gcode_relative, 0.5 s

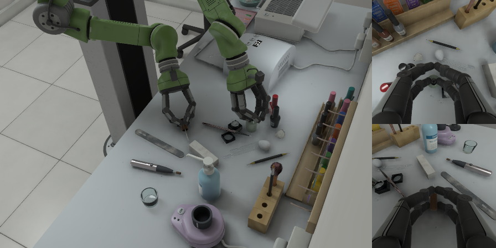R 318 -285 784, 52 -56 -64, -73 -68 -1, 0, tips 19 -4 146, 18 9 146, -18 13 147, -18 -15 146. L 512 -211 815, 46 -26 -85, -50 -87 0, 0, tips 19 6 146, 18 -7 146, -18 -12 147, -18 12 147. Camera 745 -928 1619, -37 56 -74, 88 47 -8

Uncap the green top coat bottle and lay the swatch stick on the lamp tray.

T1 G91 G1 X-0.3 Y-0.3 Z-3.8
